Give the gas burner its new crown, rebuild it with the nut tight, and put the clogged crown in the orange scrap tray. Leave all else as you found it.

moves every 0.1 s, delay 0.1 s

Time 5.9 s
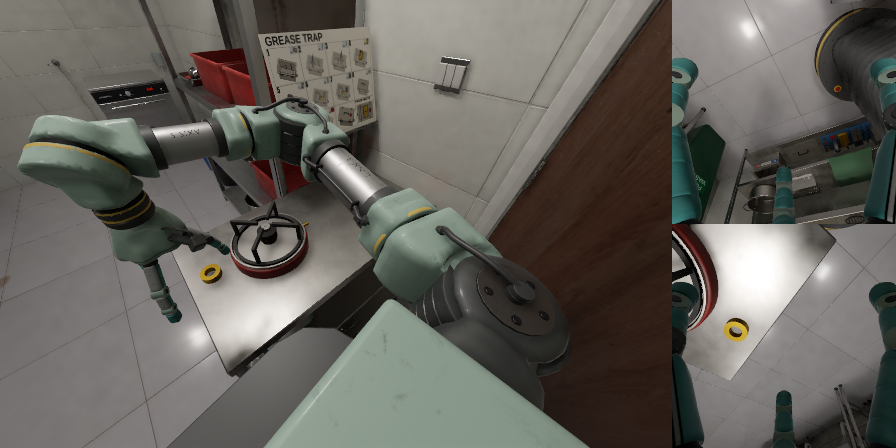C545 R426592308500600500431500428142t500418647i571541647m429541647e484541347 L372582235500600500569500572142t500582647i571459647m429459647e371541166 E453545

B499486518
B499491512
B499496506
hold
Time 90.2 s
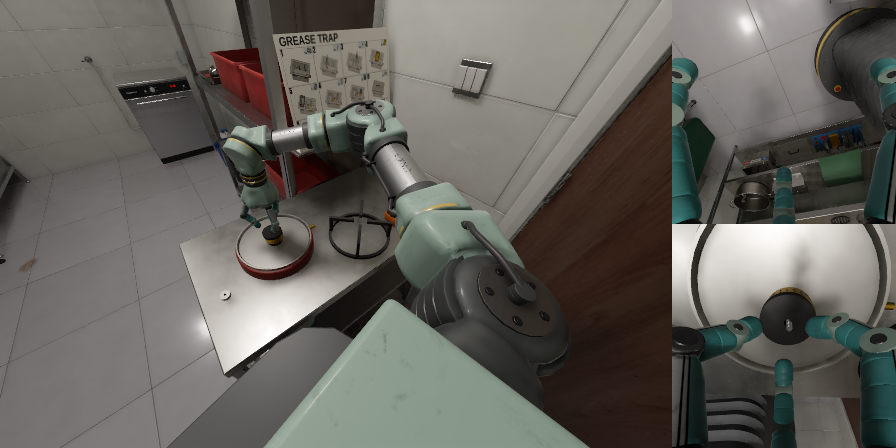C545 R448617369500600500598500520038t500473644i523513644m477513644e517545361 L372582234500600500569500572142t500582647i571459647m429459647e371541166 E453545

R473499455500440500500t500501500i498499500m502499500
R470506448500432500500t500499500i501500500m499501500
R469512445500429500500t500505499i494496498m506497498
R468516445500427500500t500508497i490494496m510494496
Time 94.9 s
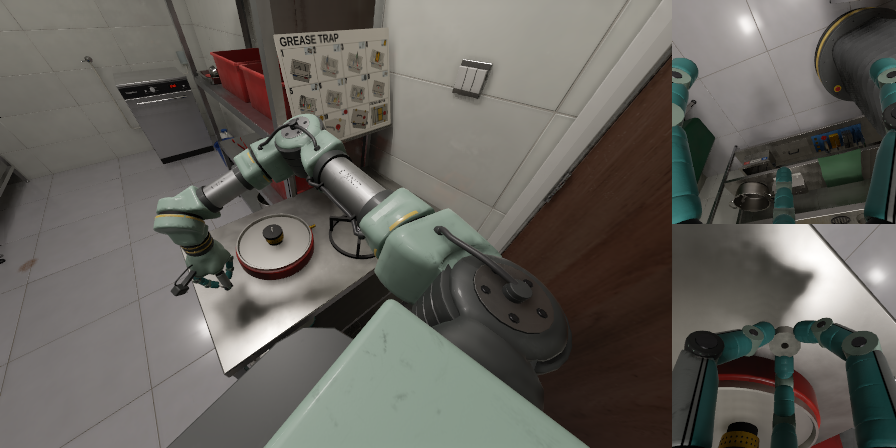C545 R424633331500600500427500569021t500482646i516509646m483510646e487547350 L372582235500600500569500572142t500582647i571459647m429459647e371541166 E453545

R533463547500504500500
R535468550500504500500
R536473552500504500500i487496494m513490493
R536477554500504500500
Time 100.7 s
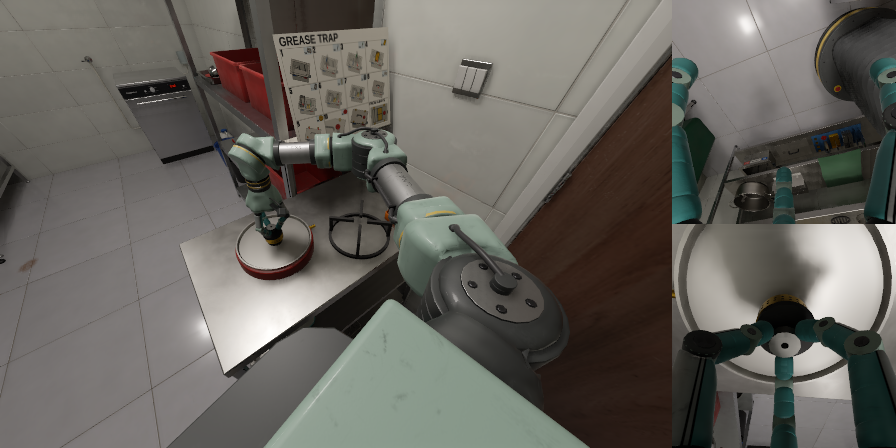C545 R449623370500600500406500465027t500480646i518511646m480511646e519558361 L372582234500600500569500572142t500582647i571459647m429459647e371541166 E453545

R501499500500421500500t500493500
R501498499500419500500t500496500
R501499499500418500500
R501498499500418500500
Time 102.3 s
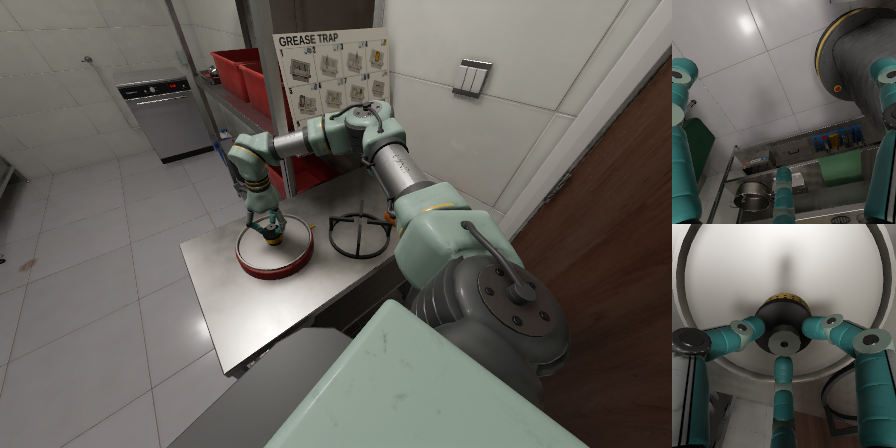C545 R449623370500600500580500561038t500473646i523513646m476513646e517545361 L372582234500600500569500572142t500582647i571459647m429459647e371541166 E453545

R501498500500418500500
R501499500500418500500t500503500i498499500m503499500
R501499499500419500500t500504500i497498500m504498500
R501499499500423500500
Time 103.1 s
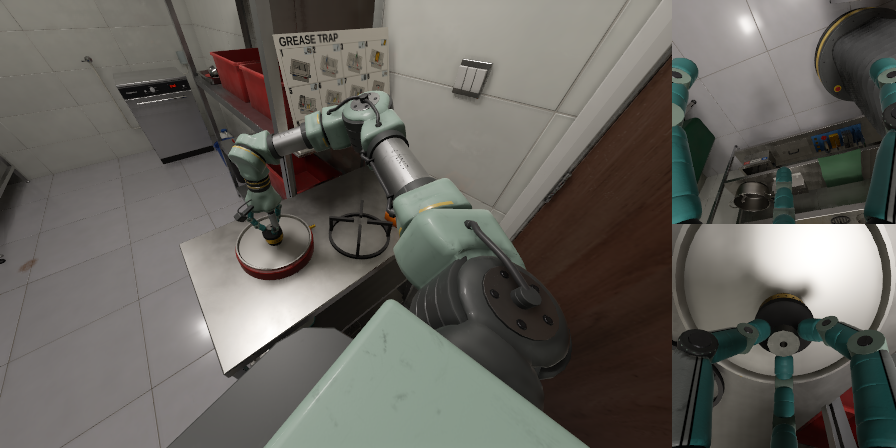C545 R449623370500600500437500578026t500479646i518510646m482511647e516542360 L372582234500600500569500572142t500582647i571459647m429459647e371541166 E453545

Rt500499501i497498501m499500500
Rt500503499i497498499m505497498
R501499500500504500500t500509496i489494494m513493493
R501499500500525500500t500512494i487493492m516491491
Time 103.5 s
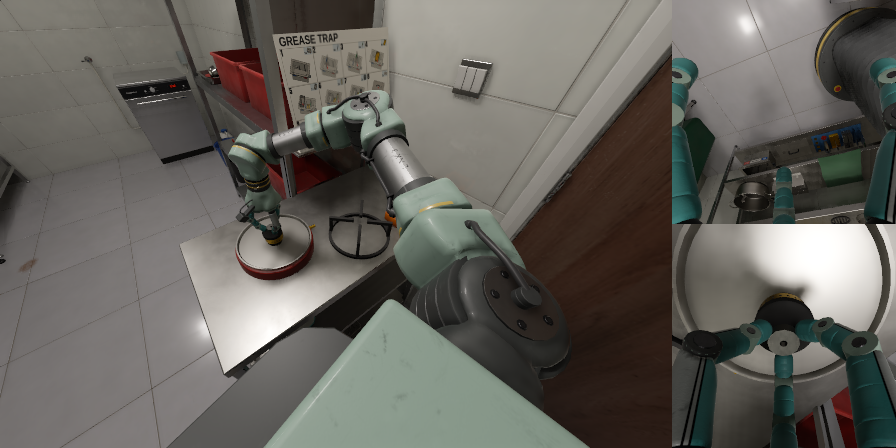C545 R449622370500600500435500576025t500480647i517510647m482510647e516541360 L372582234500600500569500572142t500582647i571459647m429459647e371541166 E453545

R501499499500549500500m515492492
R501499499500568500500m513491493
R501498499500577500500
R501498499500580501500i487493493m514490492
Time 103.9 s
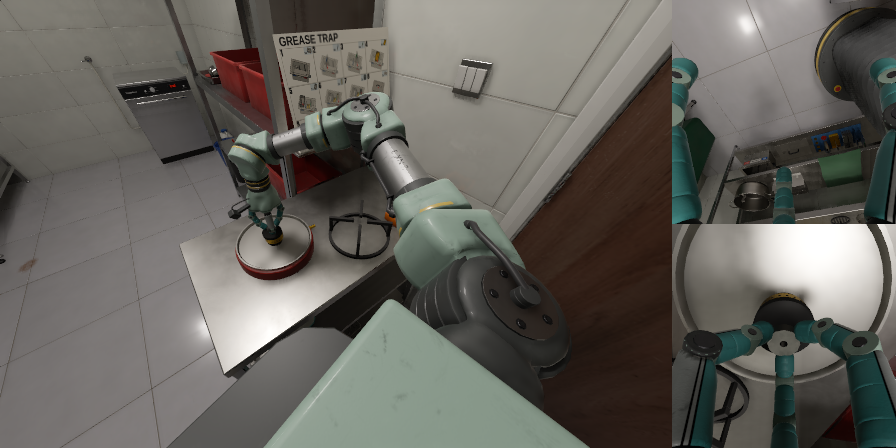C545 R449623370500600500471500596022t500481646i516509646m484510646e516542360 L372582234500600500569500572142t500582647i571459647m429459647e371541166 E453545

R501498499500581501500t500512494i485492492m516489491
R501498499500582501500t500514493i483491490m518488489
R501499500500582500500t500515493i482490490m519488489
R501498500500582500500
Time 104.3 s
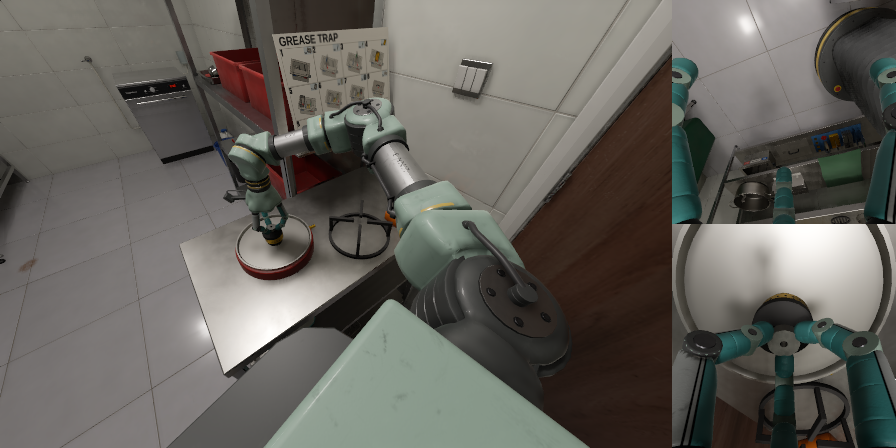C545 R449623370500600500555500583021t500482646i516509645m484510646e517545360 L372582234500600500569500572142t500582647i571459647m429459647e371541166 E453545

R501498500500582500500
R501498500500582500500
R501498499500582500500
R501498500500582500500e498507500
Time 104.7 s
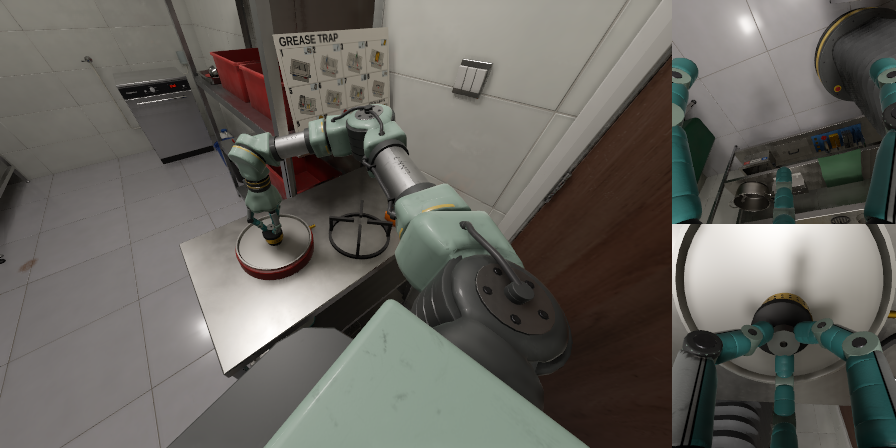C545 R449623370500600500600500509021t500482646i516509645m484510646e518548361 L372582234500600500569500572142t500582647i571459647m429459647e371541166 E453545

R501499499500582500500
R501498500500582500500
R501498500500582500500i483489490m518487489
R501499500500582500500
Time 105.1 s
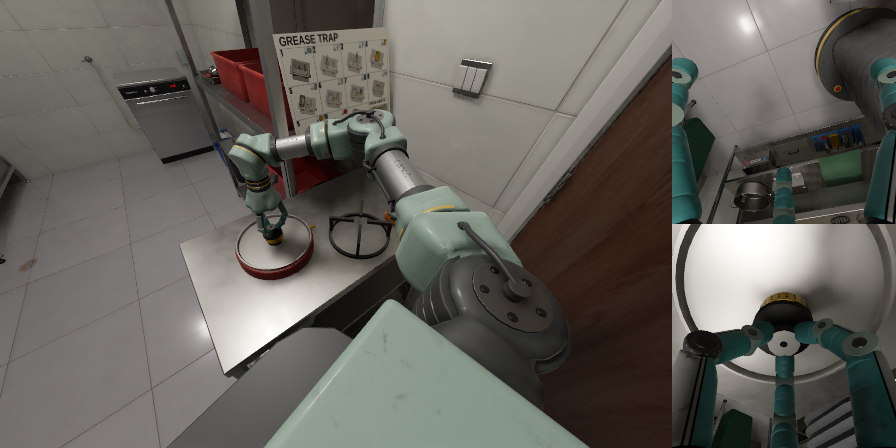C545 R449623370500600500569500428021t500482646i516509645m484510646e518550361 L372582234500600500569500572142t500582647i571459647m429459647e371541166 E453545

R501499500501582500500
R501499500501582500500
R501498500500582500500
R501498500500582500500
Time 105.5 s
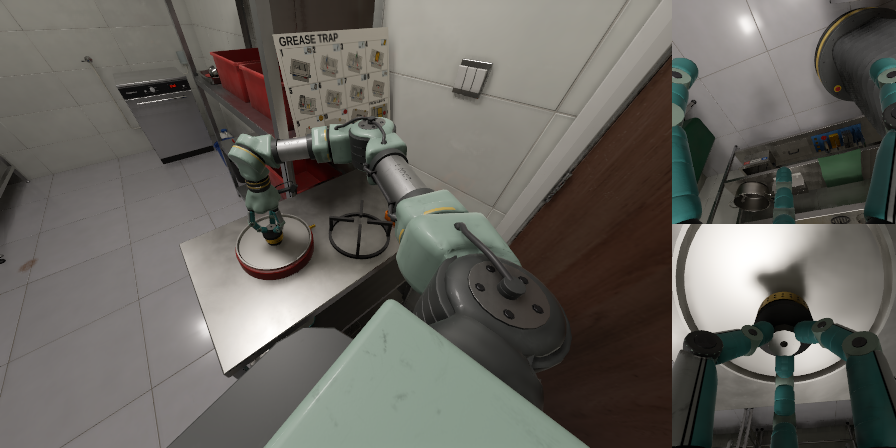C545 R449623370500600500486500401021t500482646i516509646m484510646e519553361 L372582234500600500569500572142t500582647i571459647m429459647e371541166 E453545

R501499500500582500500t500511495i486492493m513489493
R501499500500582500500t500504499i495497498m505496498
R501499499500574501500t500499500i500501500m499500500
R502499499500533501500t500498500i501501500m498501500
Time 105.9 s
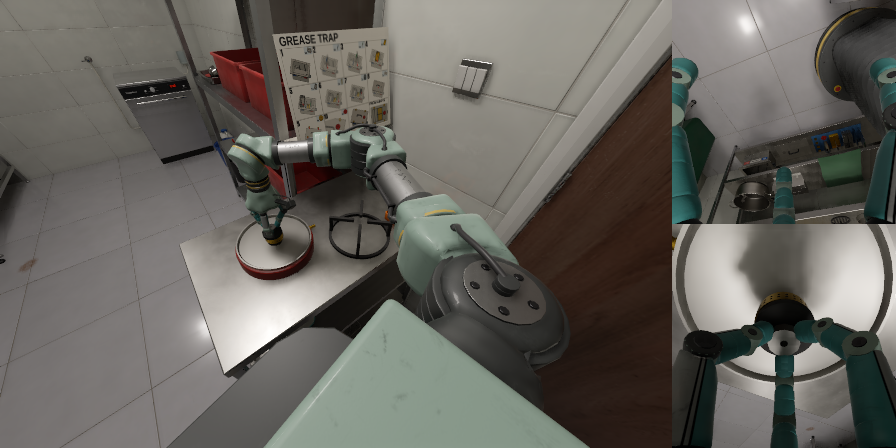C545 R449623370500600500414500449022t500481646i517509646m484510646e519558361 L372582235500600500569500572142t500582647i571459647m429459647e371541166 E453545

R502499499500484500500t500497499i502502499m497502499
R501499499500446500500t500496500i503502500m497502500
R501499499500428500500t500495500i505503500m495503500
R501499499500421500500i505503501m496502501
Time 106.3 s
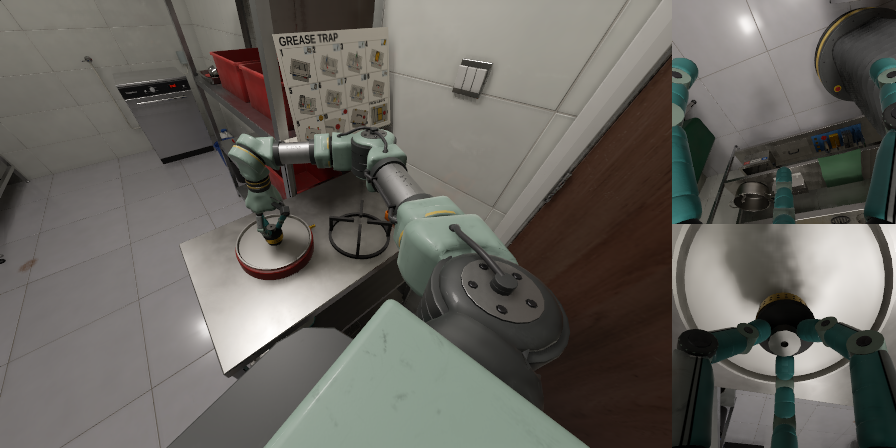C545 R449623370500600500410500457029t500478646i519511646m481512646e519558361 L372582234500600500569500572142t500582647i571459647m429459647e371541166 E453545

R501499499500419500500t500497500i503502500
R501498500500418500500i501501500m498500500
R501498500500418500500
R501498500501418500500
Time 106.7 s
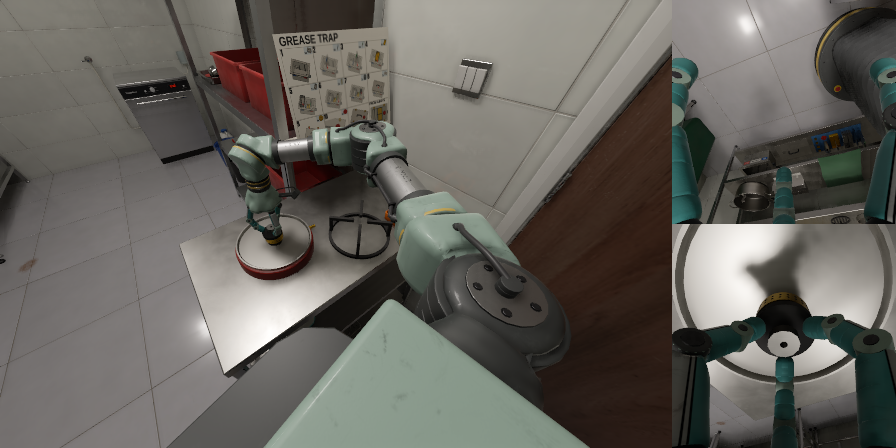C545 R449623370500600500486500401038t500473646i523514646m477514647e519553361 L372582234500600500569500572142t500582647i571459647m429459647e371541166 E453545

R501499499501418500500
R501499499500418500500
R501499499500419500500
R501498500500419500500
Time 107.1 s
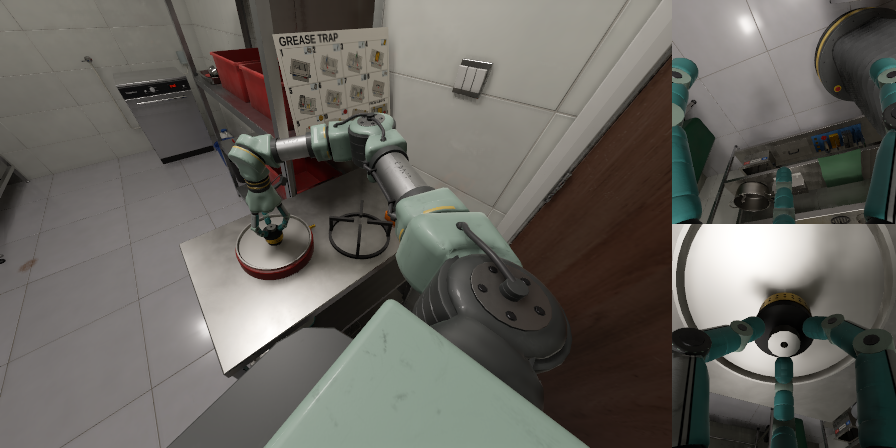C545 R449623370500600500561500420038t500473646i523514646m476514646e518551361 L372582234500600500569500572142t500582647i571459647m429459647e371541166 E453545

R501498500500418500500
R501498499500418500500
R501499499500418500500
R501499499500418500500
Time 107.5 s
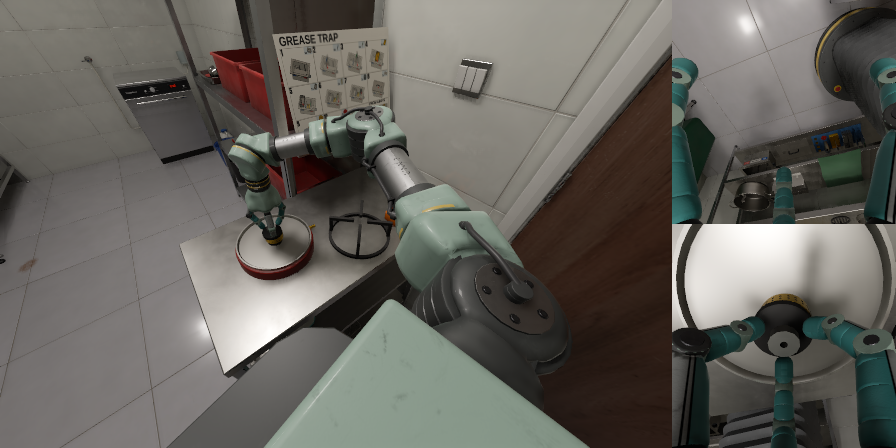C545 R449623370500600500600500498038t500473646i523514646m476514646e517548361 L372582234500600500569500572142t500582647i571459647m429459647e371541166 E453545

R501499499500418500500
R502499499500418500500
R501498500500418500500
R501498500500418500500
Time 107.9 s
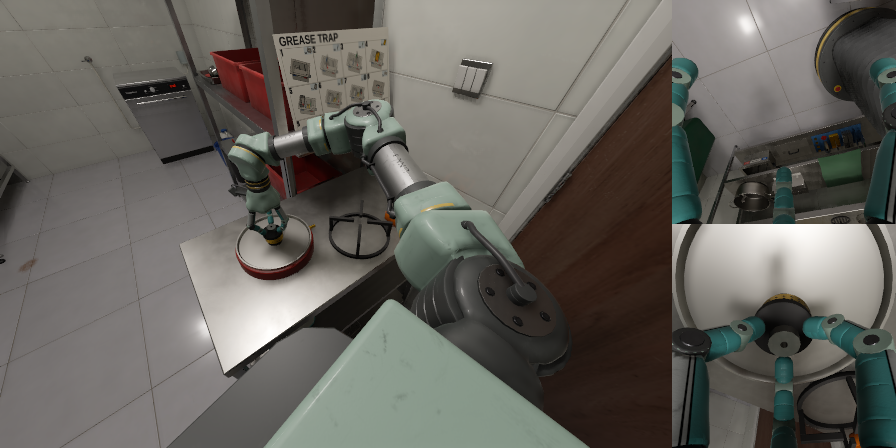C545 R449623370500600500564500577038t500473646i523514646m476514646e517545360 L372582234500600500569500572142t500582647i571459647m429459647e371541166 E453545

R501499500500418500500t500503500i497498500m503498500
R501499499500419500500t500504500m504498500
R501499499500423500500i497498500m504498500
R501499499500443500500t500504500i497498500m504498500
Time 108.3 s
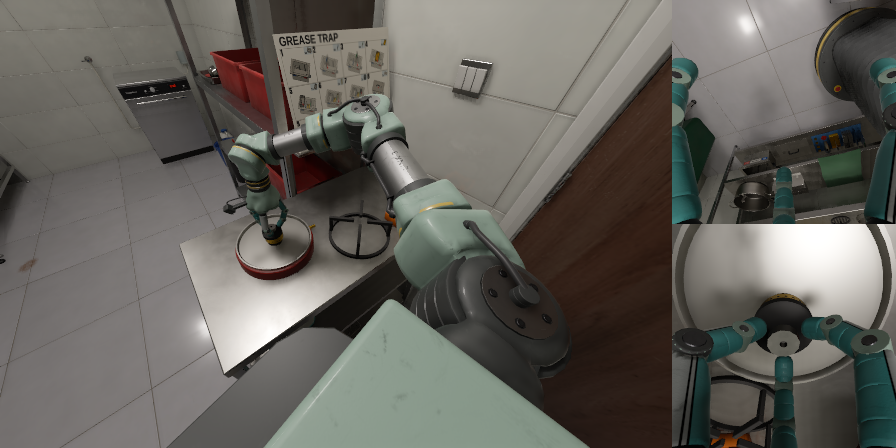C545 R449623370500600500469500595032t500476646i521512646m479512646e516542360 L372582234500600500569500572142t500582647i571459647m429459647e371541166 E453545

R501499499500467500500t500504500i497498500m504498500
Ri497498500m504498500
Rt500504500i496498500m504497500
R501498500t500499500m500499500
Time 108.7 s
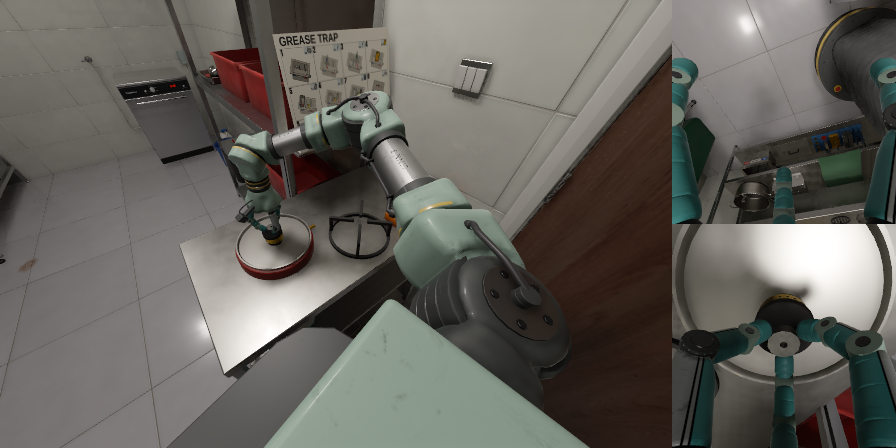C545 R449623370500600500436500577026t500479646i518510646m482510647e516542360 L372582234500600500569500572142t500582647i571459647m429459647e371541166 E453545

Rt500501500i499500500m502499499
Rt500507497i492495496m510495495
R502499500500504500500t500513494i486492492m516491491
R501499500500525500500m515492492
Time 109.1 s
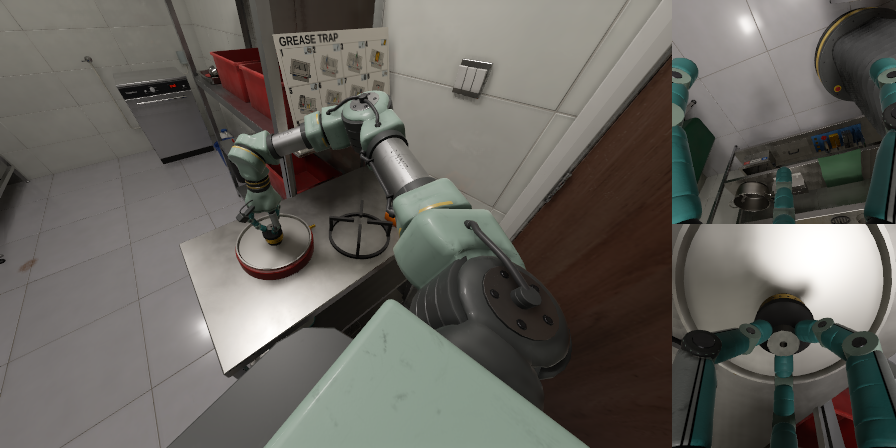C545 R449623370500600500436500577022t500481646i516509646m484509646e516542360 L372582234500600500569500572142t500582647i571459647m429459647e371541166 E453545

R501498500500549500500t500511495
R501498500500568501500
R501498500500577501500i486495493m513491493
R501498499500580501500t500511495m514490492
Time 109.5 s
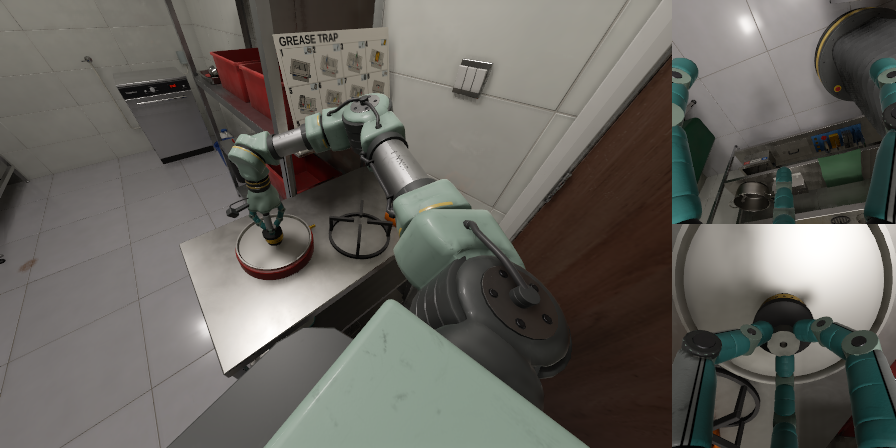C545 R449623370500600500481500598022t500481646i517508646m485510646e516543360 L372582234500600500569500572142t500582647i571459647m429459647e371541166 E453545

R501498499500581500500t500513494i483493491m516489491
R501498499500582500500t500514493i482492490m518488489e497504500
R501498499500582500500t500515493i481491489
R501498499500582500500i481492489
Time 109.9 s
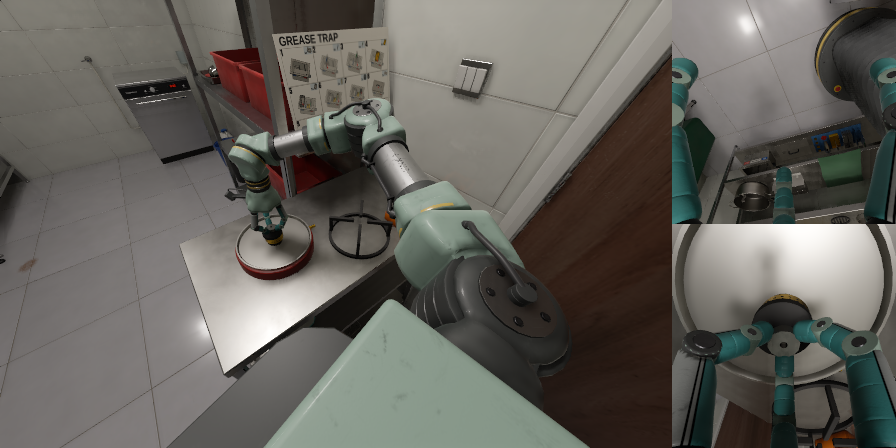C545 R449623370500600500564500577021t500481646i516508646m484510646e517545360 L372582234500600500569500572142t500582647i571459647m429459647e371541166 E453545

R501498499500582500500m519487489
R501498499500582500500
R501498499500582500500
R501498499500582500500
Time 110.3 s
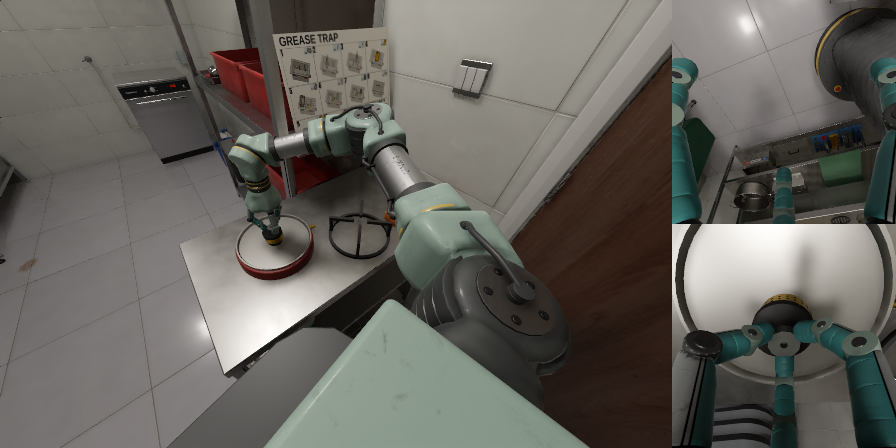C545 R449623370500600500600500497021t500482646i516508646m484510646e517547361 L372582234500600500569500572142t500582647i571459647m429459647e371541166 E453545

R501498499500582500500
R501498499500582500500
R501498499501582500500
R501498499501582500500
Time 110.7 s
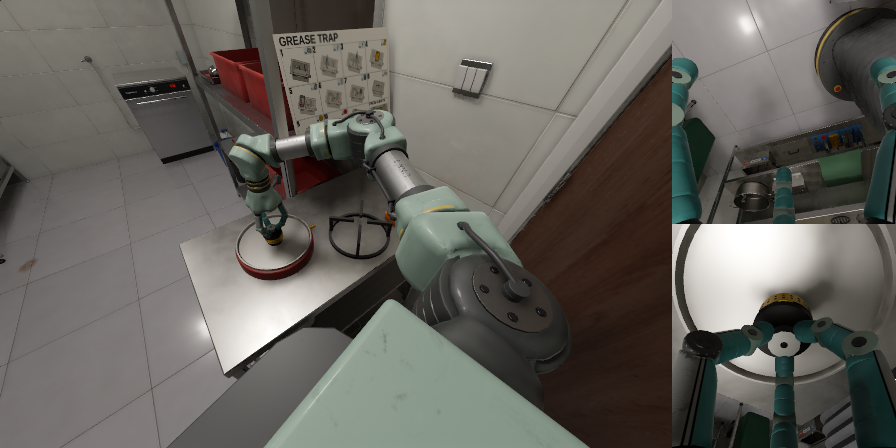C545 R449623370500600500560500420021t500482646i516508646m484510646e518550361 L372582234500600500569500572142t500582647i571459647m429459647e371541166 E453545

R501498499500582500500
R501498500500582500500
R501499500500582501500i480493489m518486488
R501498500500582500500
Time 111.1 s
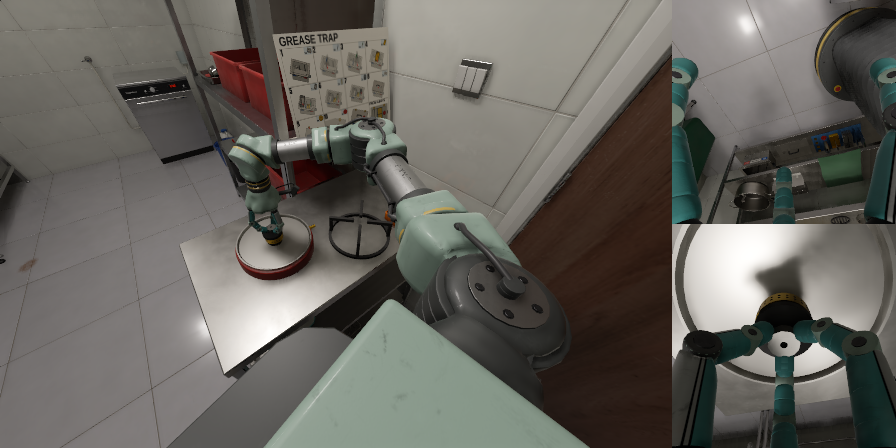C545 R449623370500600500475500403021t500482646i516508646m484510646e519553361 L372582234500600500569500572142t500582647i571459647m429459647e371541166 E453545

R501498500500582500500t500511495i485494493m514489492
R500498500500582500500t500504499i495498498m505497498
R500499500500574500500t500499500i501500500m500501500
R501499500500532500500t500498500i502501500m498501500
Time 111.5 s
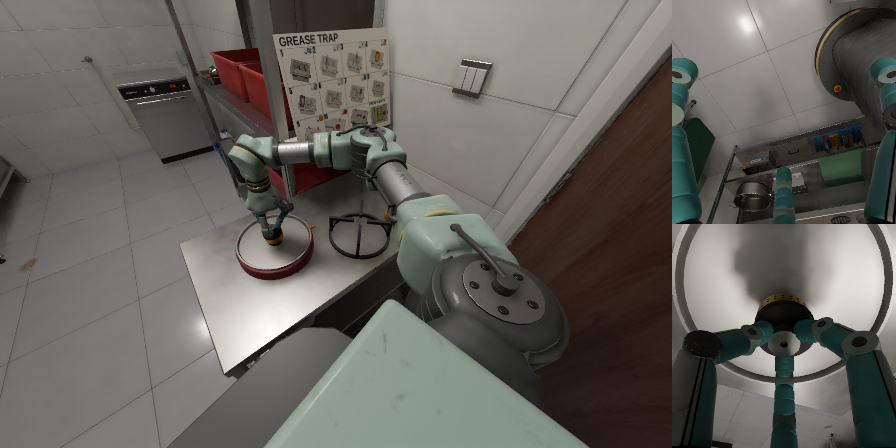C545 R449623370500600500405500468023t500480646i518509646m484510647e519558361 L372582235500600500569500572142t500582647i571459647m429459647e371541166 E453545

R501499499500484500500t500497500i502502500m497501500
R501499499500446500500t500496500i502503500m496502500
R501499499500428500500t500495500i504504500m494503500
R501499499500421500500
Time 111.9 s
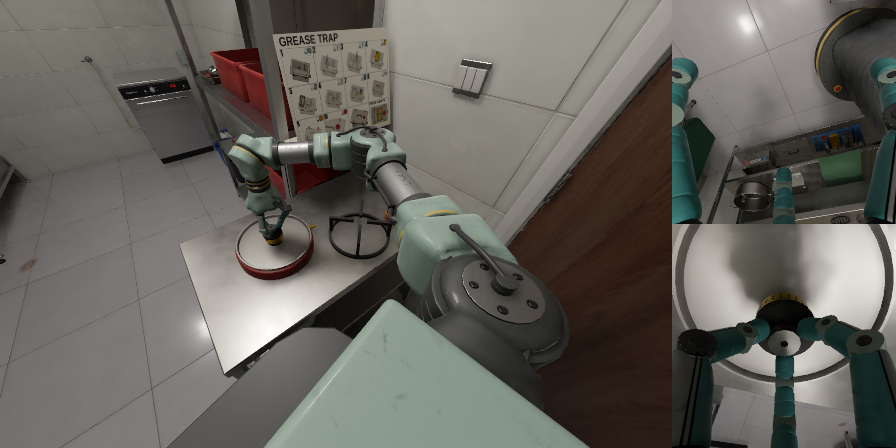C545 R449623370500600500415500448030t500477646i520511646m481512646e519558361 L372582234500600500569500572142t500582647i571459647m429459647e371541166 E453545

R501498499500419500500t500497500
R501499499500419500500
R501499499500418500500
R502499500500418500500
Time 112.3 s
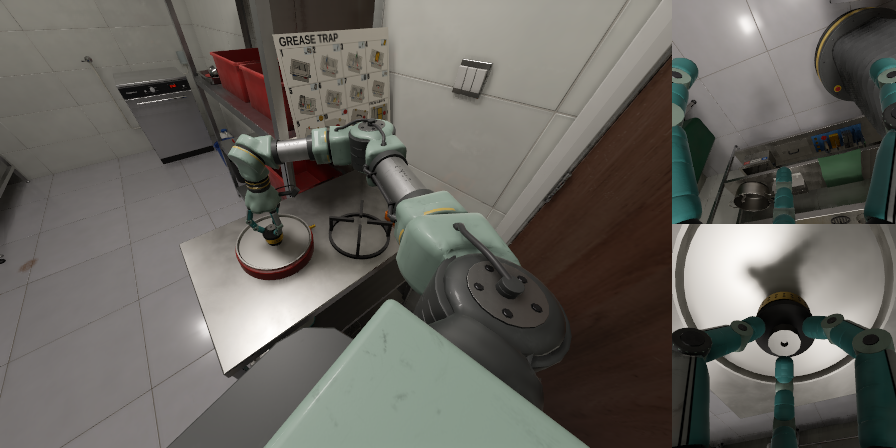C545 R449623370500600500486500401038t500473646i523513646m477514646e518554361 L372582234500600500569500572142t500582647i571459647m429459647e371541166 E453545

R501498500500418500500
R501498499500418500500
R501498499500418500500
R501499499500418500500
